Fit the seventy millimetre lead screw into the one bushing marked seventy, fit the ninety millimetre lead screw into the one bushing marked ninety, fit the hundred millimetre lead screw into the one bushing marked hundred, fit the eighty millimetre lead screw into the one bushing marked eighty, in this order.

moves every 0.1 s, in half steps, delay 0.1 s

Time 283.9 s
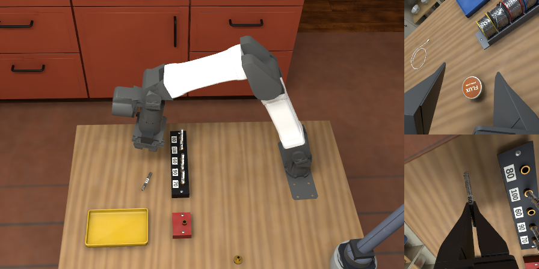C549 R475767478491599507599510489007 L536755306418558499540558571075

R528466473400522535500
R526462473399522537500
R528458473401522537500
R535454470400524533500
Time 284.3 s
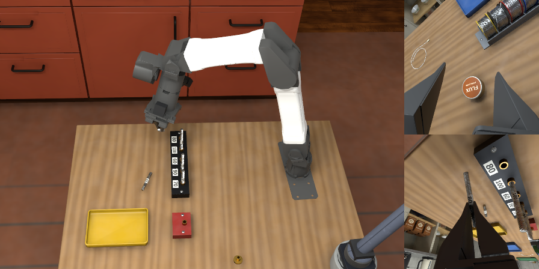C549 R482764479478592468594511467007 L536755306418558499540558571075

R545454468403522528500
R543462468411520523500
R544474470422516517500
R545478476439510512500
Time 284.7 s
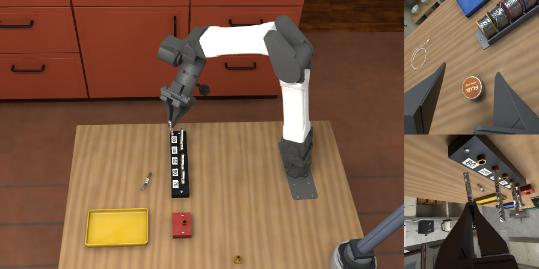C549 R489762479461569438586503449007 L536755306418558499540558571075

R542484487455506512500
R530498499474500513500
R515514508486498513500
R505520505
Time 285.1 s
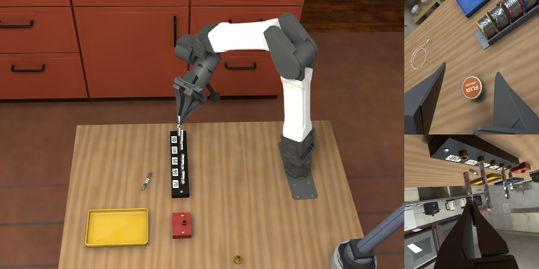C549 R494759480454552428583497444007 L536755306418558499540558571075

R502518500493498507500
R501514496
R503510495494500503500
hold
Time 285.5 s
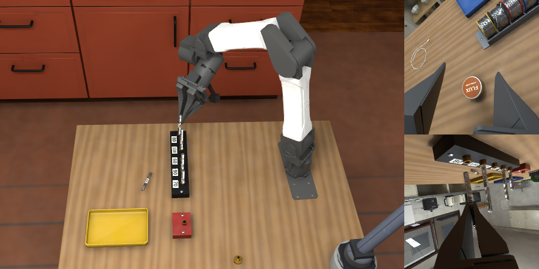C549 R494761481453549427584499445007 L536755306418558499540558571075

hold
R502512500
R502514502
R505518503
R505520503494502501500
R506520501
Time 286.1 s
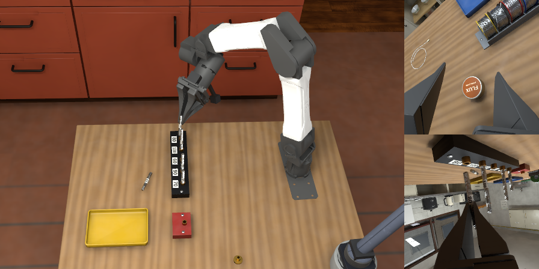C549 R494761481452549427584500445007 L536755306418558499540558571075

R504518499
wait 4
R500514500496502501500
hold
hold
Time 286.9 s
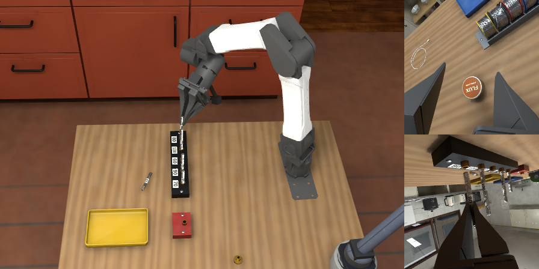C549 R495762481452548427584499445007 L536755306418558499540558571075

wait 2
R498514502
R500516502
R500518502
R500520502
R500522502
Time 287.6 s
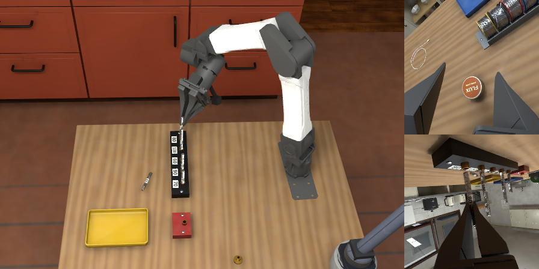C549 R495763481452549427584499445007 L536755306418558499540558571075

R500524502
R507530505499500496500
R512534508503500493500
R509534507
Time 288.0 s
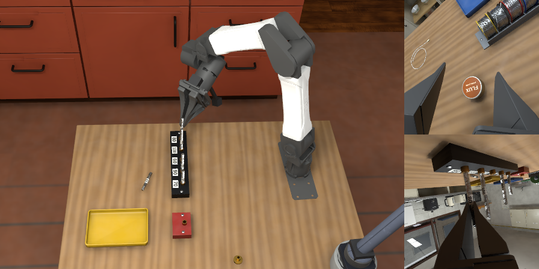C549 R495764481452548427583499445007 L536755306418558499540558571075

R509532507501500496500
R507532505
hold
hold
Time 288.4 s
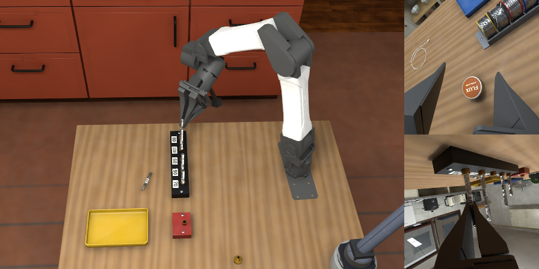C549 R495765481452548426583498445007 L536755306418558499540558571075

hold
R510534509503500493508
R512542508505500491500
R513552504506496489500
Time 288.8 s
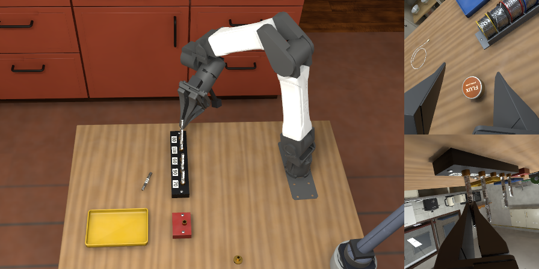C549 R495765481452548426584498445007 L536755306418558499540558571075

R512558500508494488500
R514566498510494486500
R518570499512494486500
R519568503511494484508
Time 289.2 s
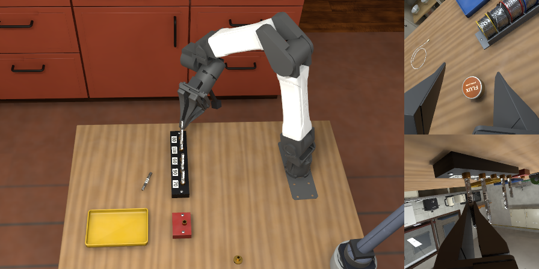C549 R495768480453549426584499446008 L536755306418558499540558571075

R517556503510496486500
R513540504506498489500
R511532502505498491500
R511530502
R511530502
R511530502505498491500
hold
R511528502503498491516
R508516501
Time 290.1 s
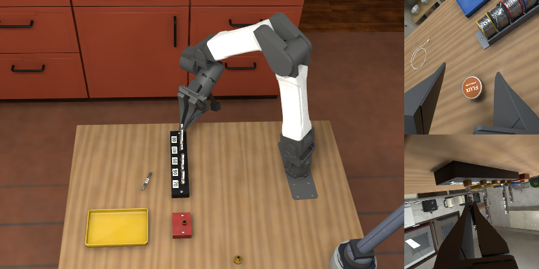C549 R495769480454549426584499446008 L536755306418558499540558571075

R508498501499500494500
R517486503499502496500
R524478512500508500500
R523474527504522501500
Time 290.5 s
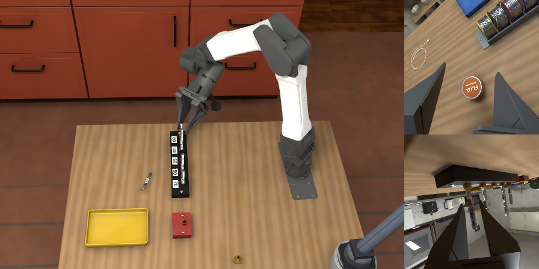C549 R496769480454550426584498446024 L536755306418558499540558571075

R515472542507538505500
R514468546507556505500
R504468550507570505500
R501466557505582505500
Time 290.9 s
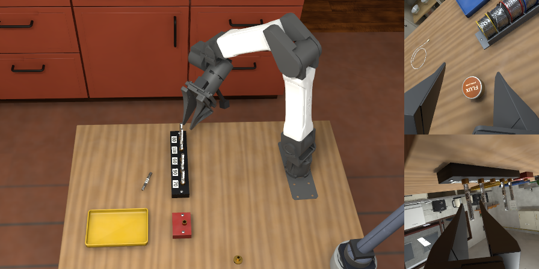C549 R499767484446551433577499436024 L536755306418558499540558571075

R496460563505590505500
R493456568505592505500
R493454568503588506500
R495458566501578506500
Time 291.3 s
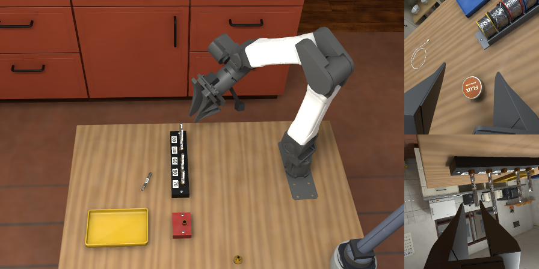C549 R502763488426552457551501414024 L536755306418558499540558571075

R498460561499566506500
R504456548499546504500
R510450535499526504500
R510458523498512502500
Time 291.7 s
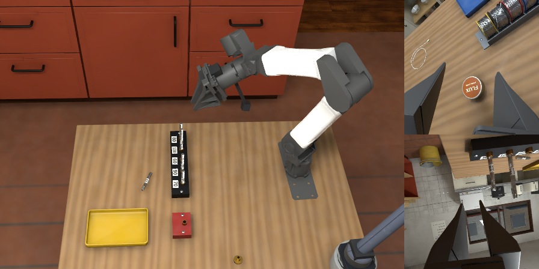C549 R502756495415550482522503403024 L536755306418558499540558571075

hold
hold
R502480502
hold
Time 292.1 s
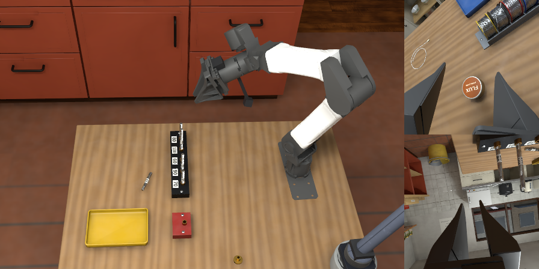C549 R503753498414550485519503402024 L536755306418558499540558571075

hold
hold
hold
hold
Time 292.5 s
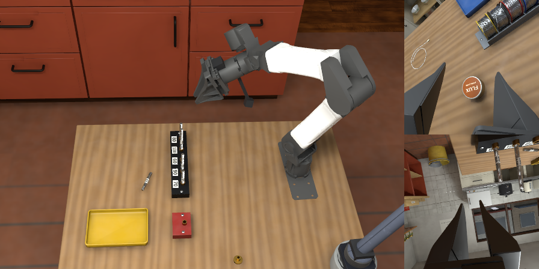C549 R503754497415550485519502402024 L536755306418558499540558571075

hold
hold
hold
hold
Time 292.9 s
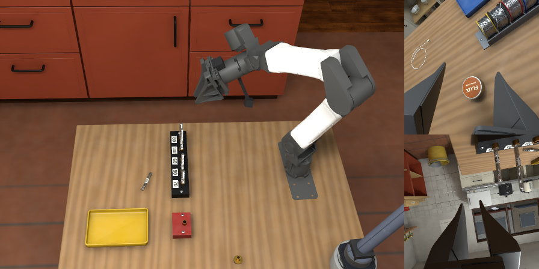C549 R503754497415550484519502402024 L536755306418558499540558571075

hold
hold
hold
hold
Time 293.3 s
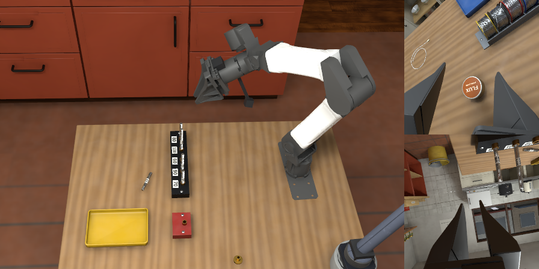C549 R503754497415550484519502402024 L536755306418558499540558571075

done
